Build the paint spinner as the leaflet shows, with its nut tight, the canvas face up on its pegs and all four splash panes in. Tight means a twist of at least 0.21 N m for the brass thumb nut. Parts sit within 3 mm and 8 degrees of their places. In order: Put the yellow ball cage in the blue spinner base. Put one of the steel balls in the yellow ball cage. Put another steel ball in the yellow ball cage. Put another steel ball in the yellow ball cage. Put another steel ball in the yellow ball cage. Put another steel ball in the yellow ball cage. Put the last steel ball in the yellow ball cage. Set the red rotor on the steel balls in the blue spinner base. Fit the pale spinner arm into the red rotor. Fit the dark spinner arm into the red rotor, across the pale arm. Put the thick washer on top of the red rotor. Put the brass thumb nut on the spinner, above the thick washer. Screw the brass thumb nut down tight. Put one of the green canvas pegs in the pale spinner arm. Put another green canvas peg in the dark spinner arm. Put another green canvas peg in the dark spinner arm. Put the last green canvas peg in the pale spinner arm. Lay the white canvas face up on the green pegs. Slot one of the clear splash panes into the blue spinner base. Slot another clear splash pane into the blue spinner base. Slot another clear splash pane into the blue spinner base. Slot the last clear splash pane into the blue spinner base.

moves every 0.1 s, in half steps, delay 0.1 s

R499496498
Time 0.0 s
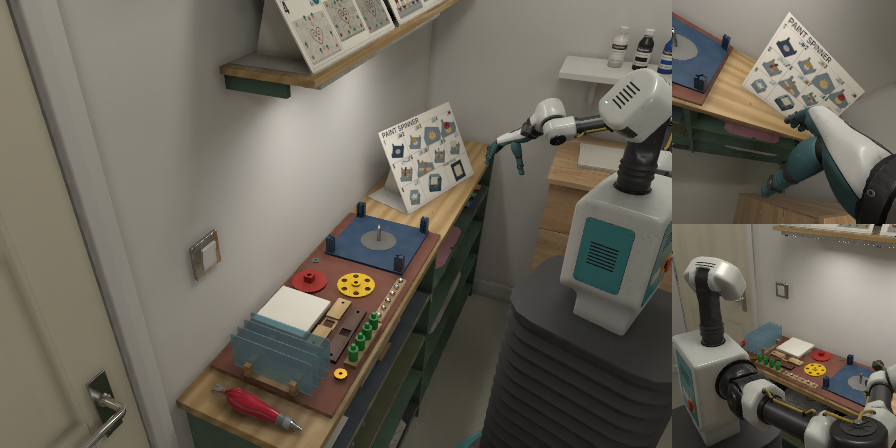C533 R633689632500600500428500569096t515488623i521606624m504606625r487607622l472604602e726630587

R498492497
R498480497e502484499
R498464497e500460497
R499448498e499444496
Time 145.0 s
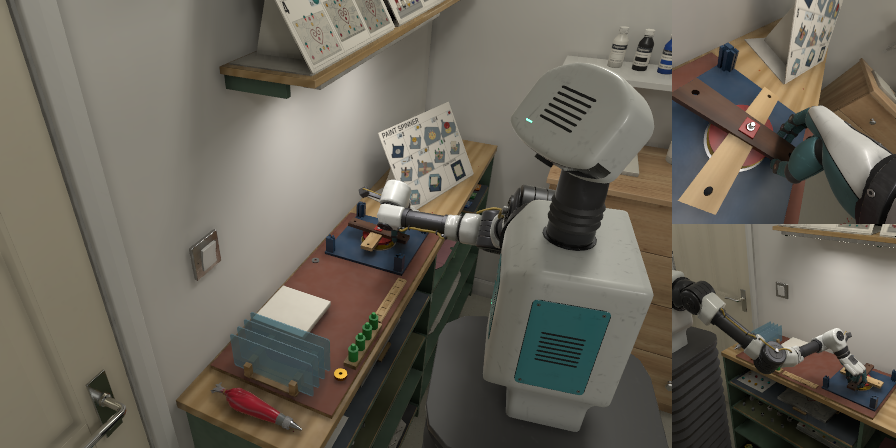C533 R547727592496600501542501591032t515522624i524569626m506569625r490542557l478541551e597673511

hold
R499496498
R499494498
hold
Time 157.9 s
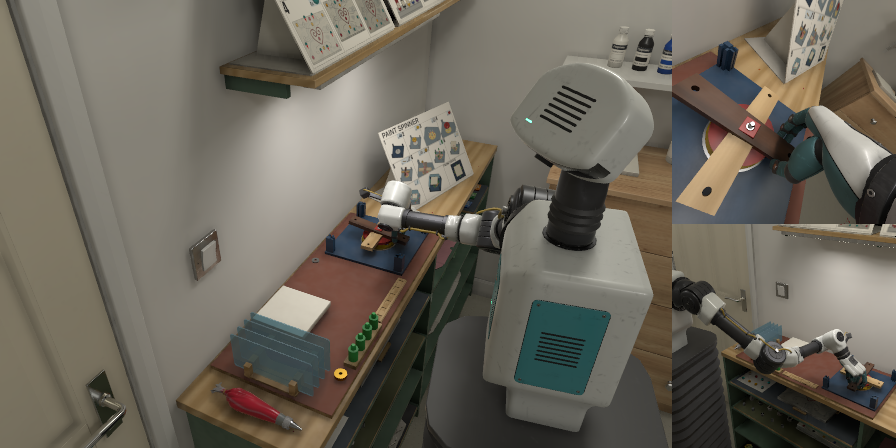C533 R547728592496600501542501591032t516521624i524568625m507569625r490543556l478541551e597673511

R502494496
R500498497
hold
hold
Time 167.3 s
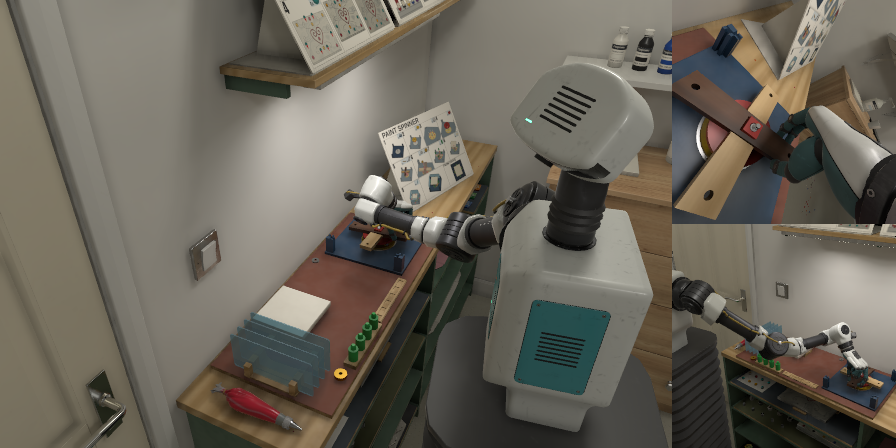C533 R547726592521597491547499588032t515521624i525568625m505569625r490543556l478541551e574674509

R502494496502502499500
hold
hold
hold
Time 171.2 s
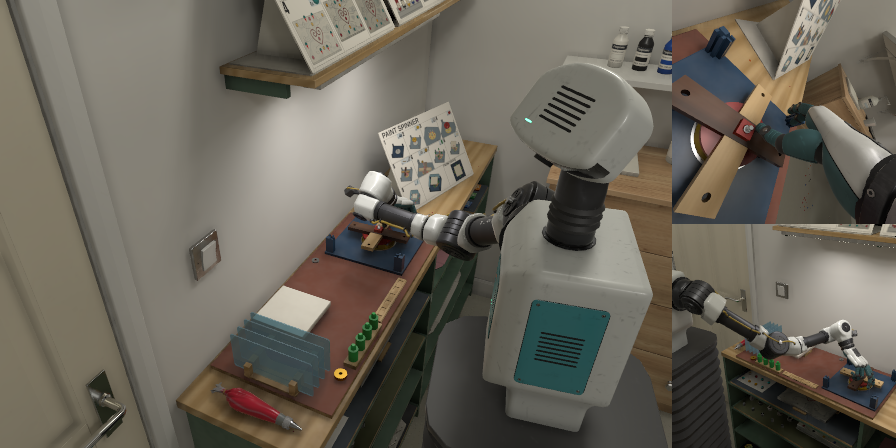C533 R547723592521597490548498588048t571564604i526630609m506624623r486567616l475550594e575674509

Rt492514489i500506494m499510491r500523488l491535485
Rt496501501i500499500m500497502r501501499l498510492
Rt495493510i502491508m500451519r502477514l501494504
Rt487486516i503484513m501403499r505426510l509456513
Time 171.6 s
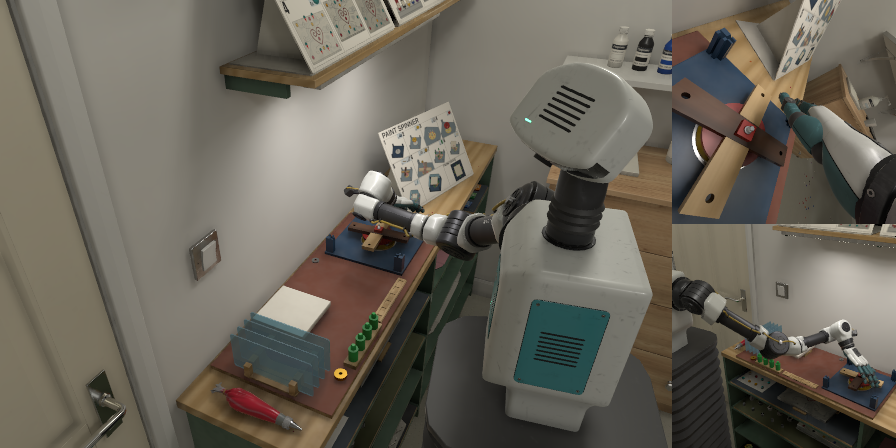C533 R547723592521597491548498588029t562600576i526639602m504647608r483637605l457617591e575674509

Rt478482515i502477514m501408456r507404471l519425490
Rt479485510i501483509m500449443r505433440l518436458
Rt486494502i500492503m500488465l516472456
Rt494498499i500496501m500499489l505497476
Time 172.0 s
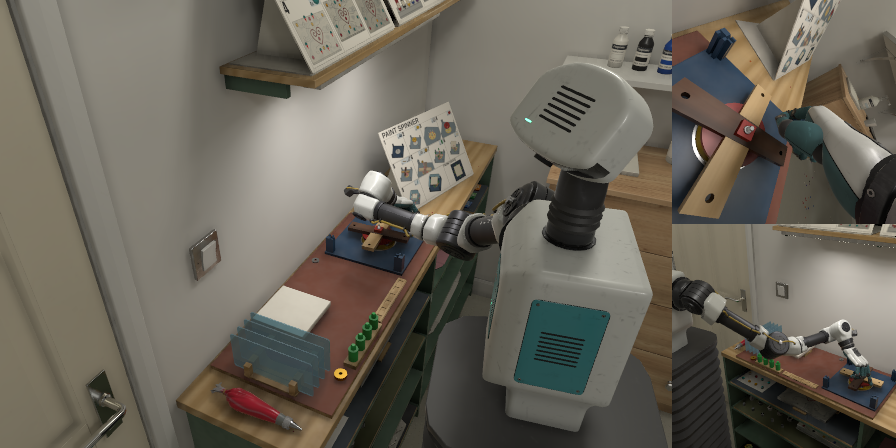C533 R547723592521597491548498588000t539582595i529611622m505541579r490538581l475540581e575674509

Rt499498500i500502498m500500493l499500492
R500494497500498500500t500500499i501503498m500501495r500500498l499501497
R496482495t500500499i501504497l500500498
R488470491501494502500t500499499i501504497l501500498
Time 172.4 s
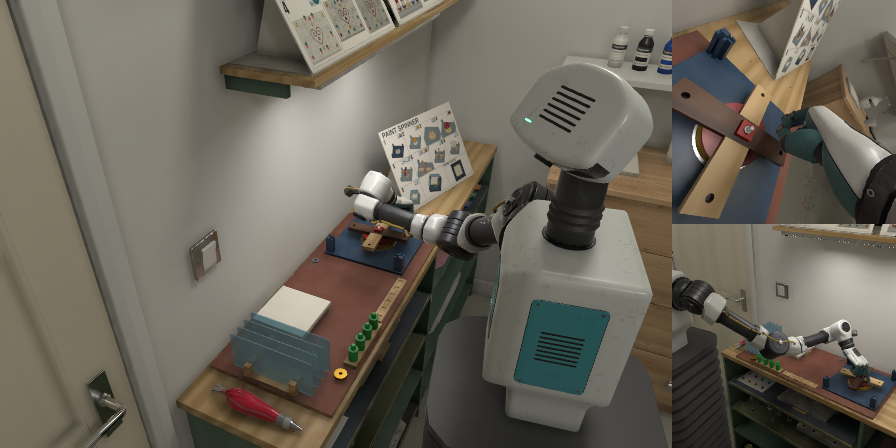C533 R547723592521597491547498588000t533579595i528606624m505540565r490537560l478537556e575674509

R468470482502486503500t500499500i500504497
R449478471502478506500t499499500i500504497
R428488460502470509500i500504497
R415494457503464510500i501504497
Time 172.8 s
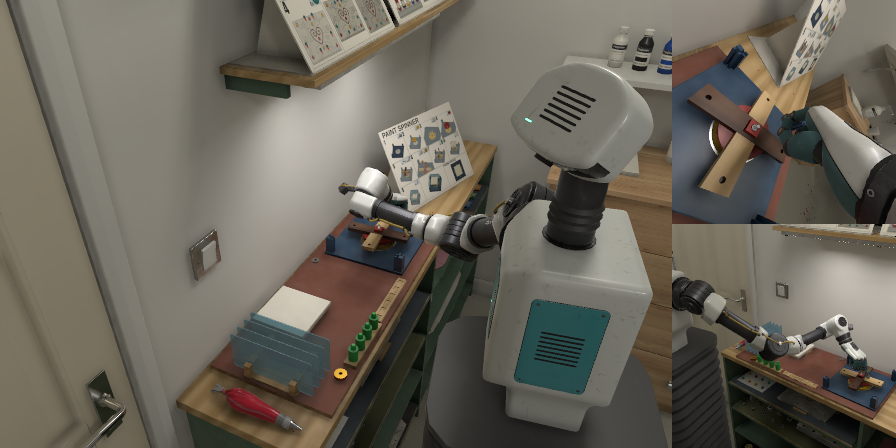C533 R540718589520598494539498592000t533578594i528606624m505540564r490537559l478537554e577675509

R408496455501462512500i501504497
R404496453501460512500i501504497
R406496455500460513500i500504497
R410496457499462511500i500504497
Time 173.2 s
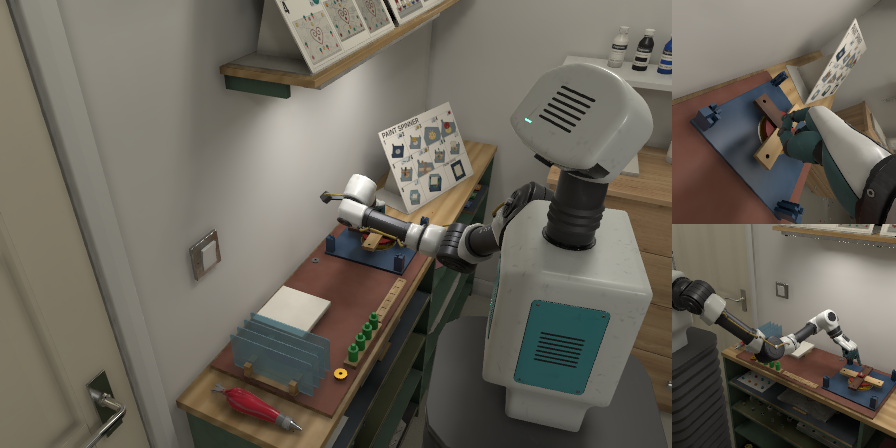C533 R521718580513599500512499599000t532578594i528606624m505540564r490537559l478537554e574680504

R417496459499464511500i500504497
R423498461499466511500i501504497
R431500465497470510500i501504497
R438504470499474508500i501504497
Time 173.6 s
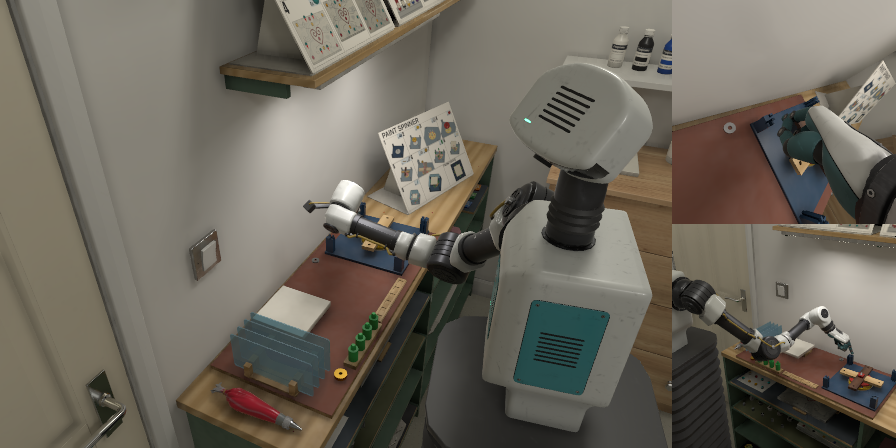C533 R503718572506600501486500599000t532578594i528606624m505540564r490537559l478537554e568683498

R450514476499480506500i501504497
R462524481499484506500
R477528487498490504500i500504497
R491530492500494503500i500504497
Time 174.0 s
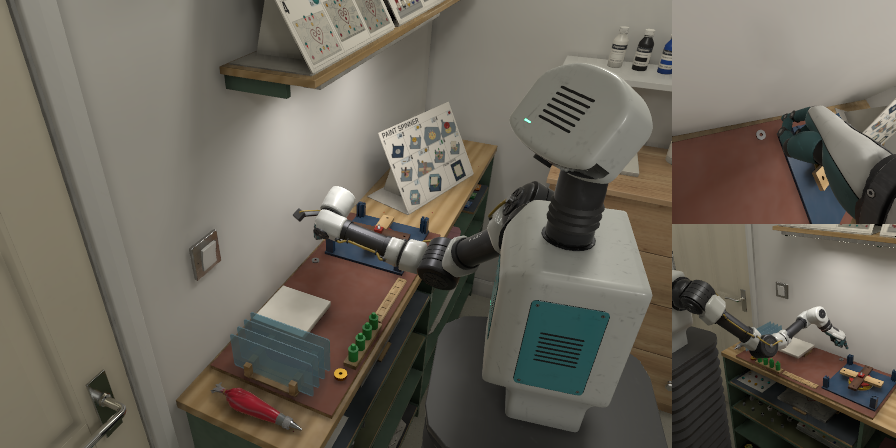C533 R491721567501600500470500595000t532578594i529606624m505540564r490537559l478537554e562683495

R496524495i500504497
R499518496i501504497
R502506496i501504497
Ri501504497
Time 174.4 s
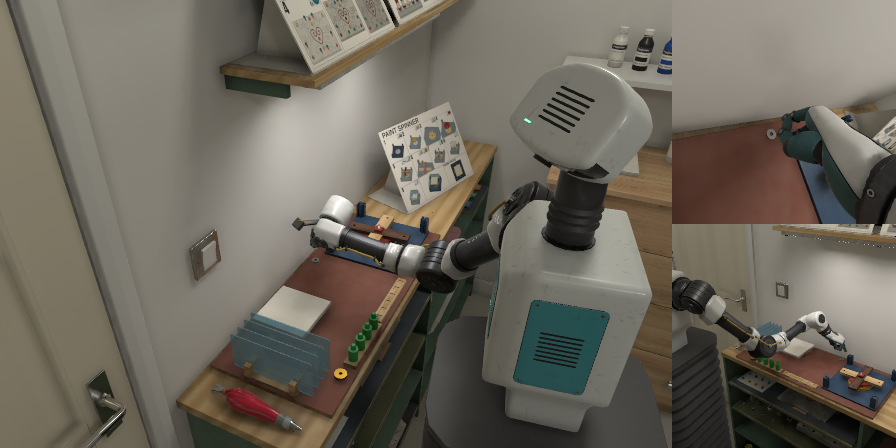C533 R490727566500600500467500595000t532578594i528606624m505540564r490537559l478537554e562684493

R502496499i500504497
Ri500504497
Ri500504497
Ri501504497
Ri501504497
Ri501504497
hold
hold
R503496498
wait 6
R501506492
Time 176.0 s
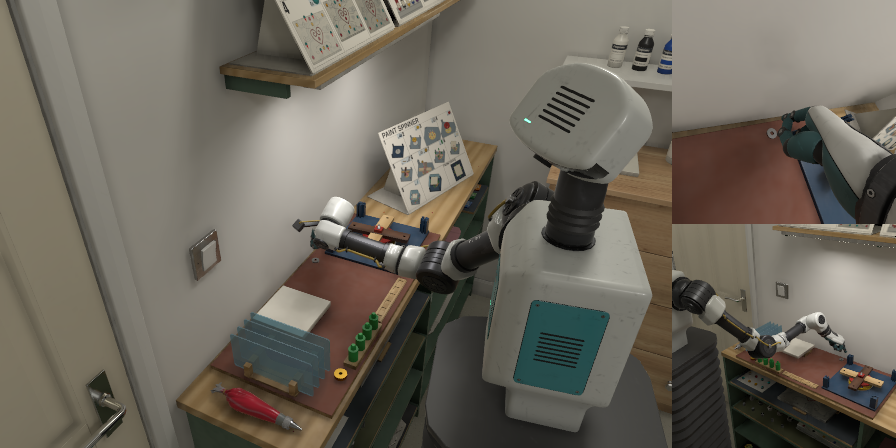C533 R490728566500600500467500595000t532578594i528606624m505540564r490537559l478537554e562685493

R500520490500498500500
R500528490
R501526494
R501524494
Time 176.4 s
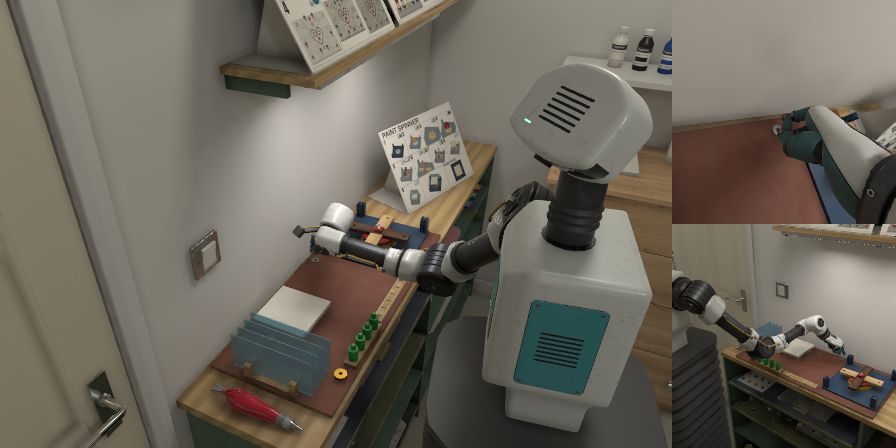C533 R490733565500600500467500594000t532578594i528606624m505540564r490537559l478537554e562685492

R502520496
R500514497
R503510498
R503504495
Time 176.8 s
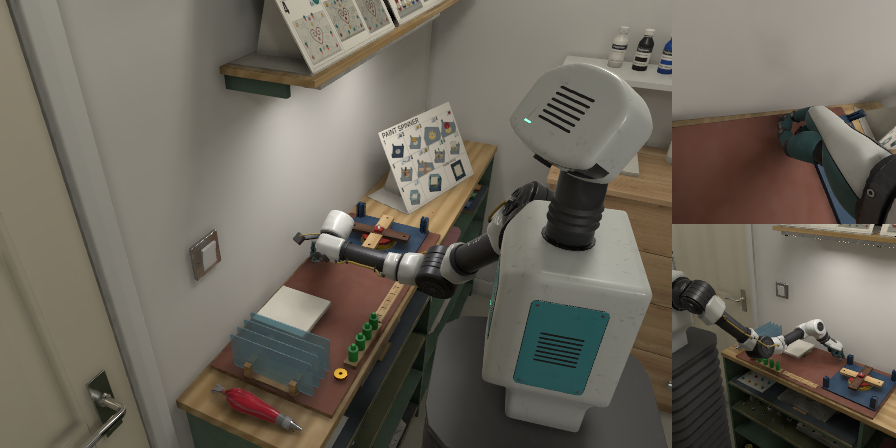C533 R489737565500600500467500594000t532578594i528606624m505540564r490537559l478537554e561686490

R508500491i500504497
R509496488i500504497
R512496486i500503496
R515496483
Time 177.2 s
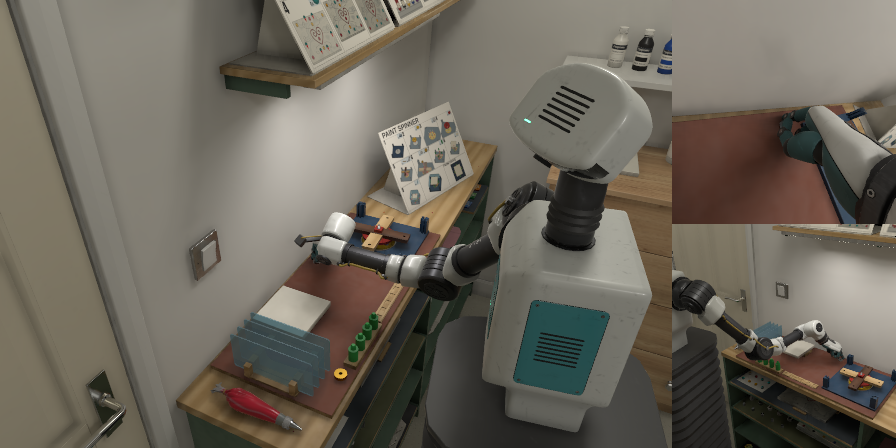C533 R491738563500600500467500594000t532578594i528608623m505540564r490537559l478537554e562687490

R516496482i500500498
R515496483i500501500
R512496486i500501500
R505494493i500500501
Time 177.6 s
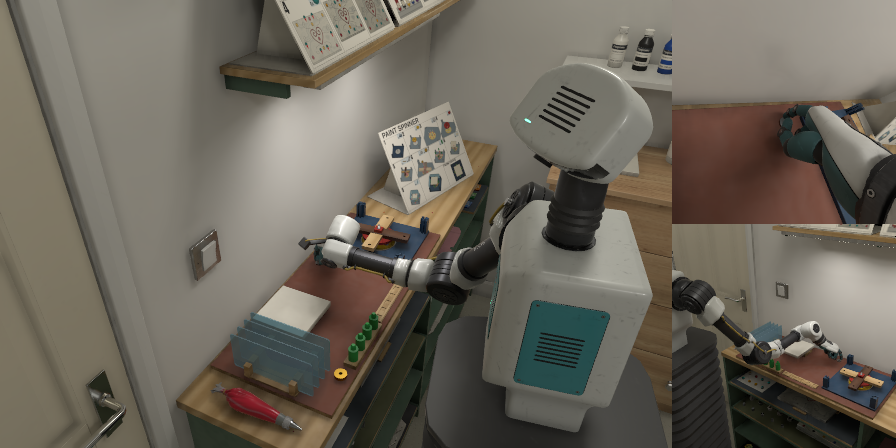C533 R494738560500600500467500594000t532578594i529611620m505540564r490537559l478537554e567689489

R499494498i500498501
R497494500
hold
hold
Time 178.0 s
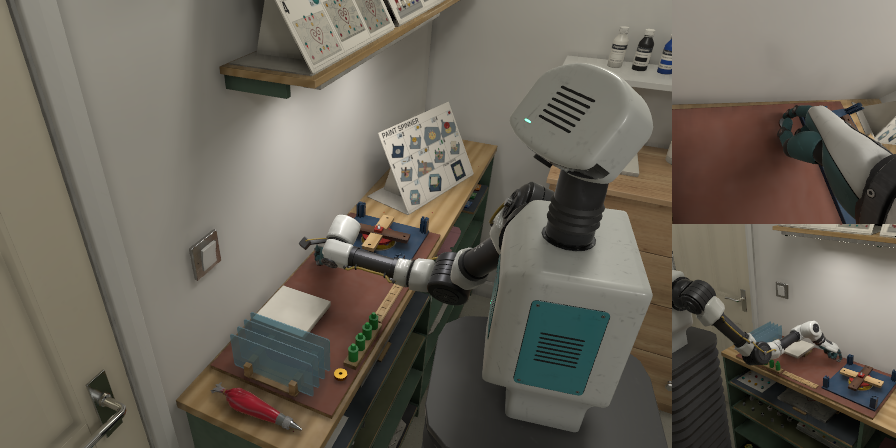C533 R494737560500600500467500594000t532578594i529610621m505540564r490537559l478537554e568690489

R502486499
R502474499
R502462499
R500456497
R500454497
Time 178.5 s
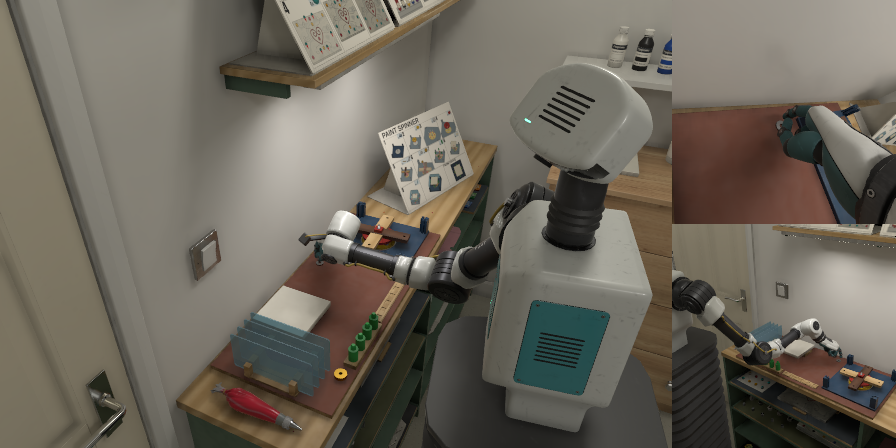C533 R494734560500600500467500594000t532578594i529609621m505540564r490537559l478537554e568689490

R500460497
R502474499
hold
hold
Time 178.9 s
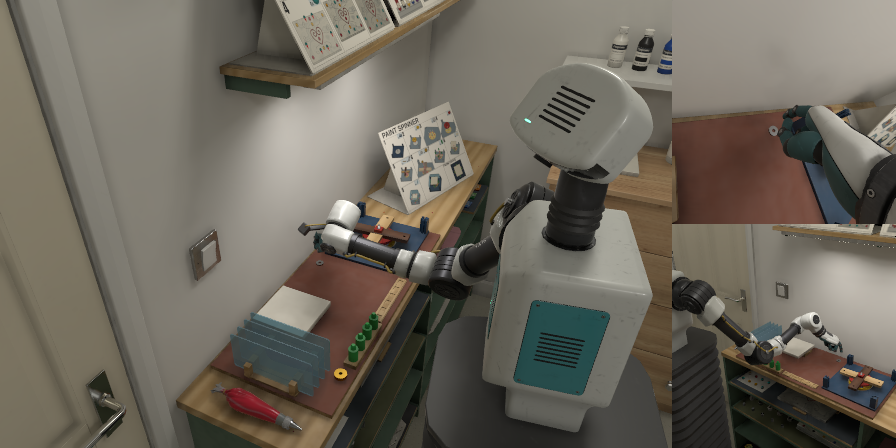C533 R494726560500600500467500594000t532578594i529609621m505540564r490537559l478537554e569688492

R500496497
hold
Rt500494508i498500501
Rt497473524i493499502m500501503r500501501l500500501
Rt490436531i491497502m501501505r500501503
Rt487427520i490496501m501502508r500502506l500501504
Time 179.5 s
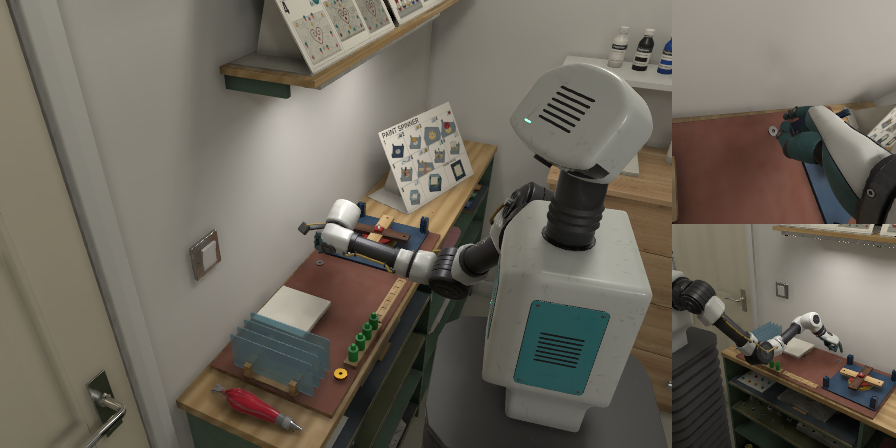C533 R494726560500600500467500594000t532569605i526610622m505541565r490538559l478537554e569688492

Rt486441504i493497501m501502507l501501503
Rt491467496m500502505
Rl500501501
Rr500501501
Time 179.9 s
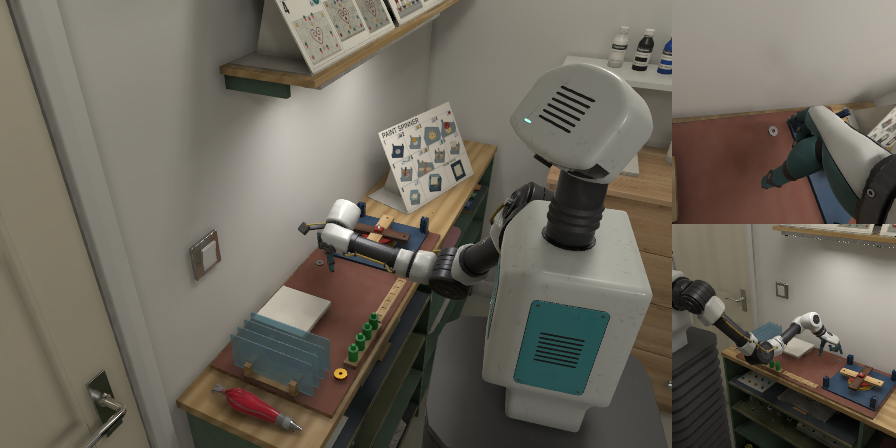C533 R494726560500600500467500594067t517493625i516606623m506543574r490540565l479538558e569688492

Rl500501501
Rt500505501i500490502
R500498503500502500500t500516501i500483499r500500501
R496500508500504500500t500516499i500485497
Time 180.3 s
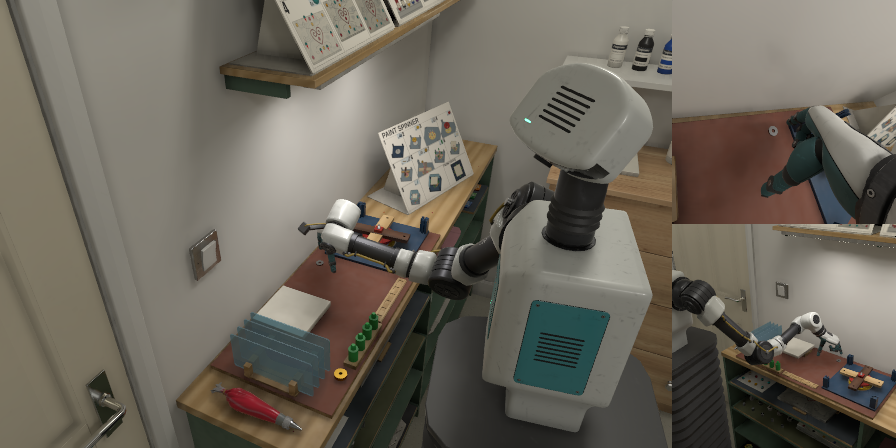C533 R494726560500600500467500594069t515489623i515603625m506543574r490540566l478539559e569688492

R495500509500506500500t500512495i500487488
R495500509t500510488i501488484
R493500511500504500500t500510485i501490488
R496502511500506500500t501511488i501491495
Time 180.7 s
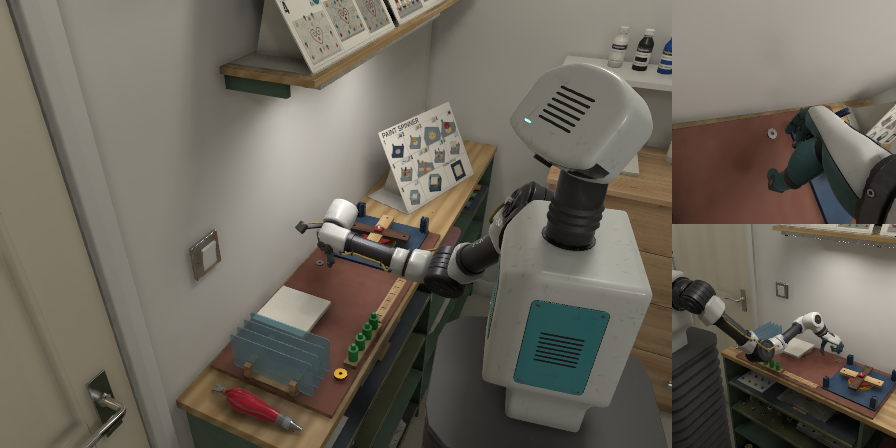C533 R493727563500600500470500595038t516509618i516580613m506543574r490540566l478539559e566687492

R494502512501506502500t501510494i500497499
R494502512501506502500t500503498i500497500
R494502512500506500500
R494500512500506500500t500502499i501495499m500500499r500500499
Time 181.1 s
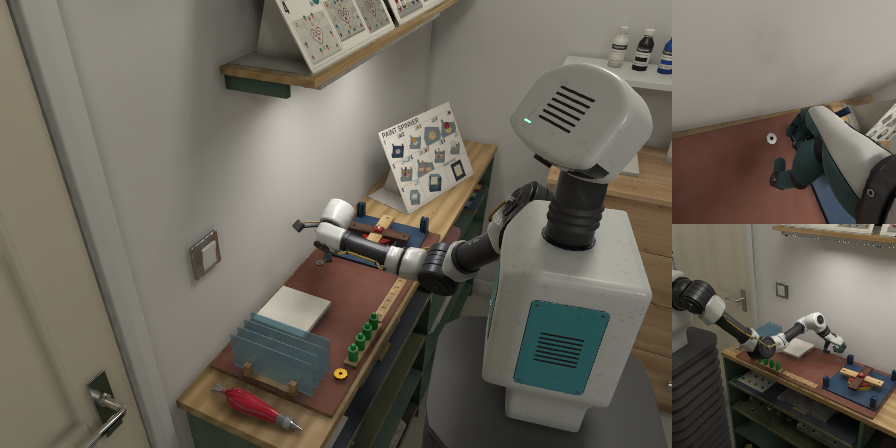C533 R491728566500600500474500596023t516520607i517573608m506543574r490540566l478539559e562685492

R496500511i500499500m500501500r499500500
R497500510503504500500t500503499i500497499m500500499r500500499
R498500507502504499500t501501500i500502500m500500501r500500501
R498498504500504500500
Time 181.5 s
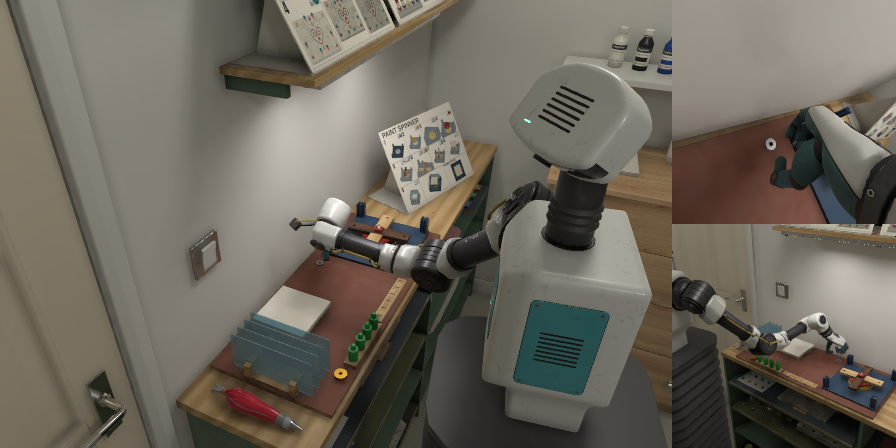C533 R490729569500600500477500597019t516522606i517569607m506544574r490540566l478539559e558683493

R498498504t500500501
R499500506500502500500
hold
Rr500500499
